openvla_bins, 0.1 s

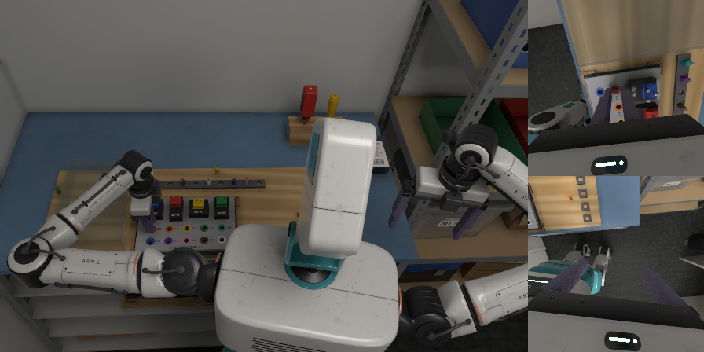R 349 110 991, -7 62 78, 98 17 -5, 128. L -321 136 1289, -6 62 78, -7 -78 62, 21. Base. Camera 2030, 7 -62 -78

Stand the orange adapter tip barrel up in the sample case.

128 128 128 128 128 128 255 135 122 123 128 128 128 42 128 128 128
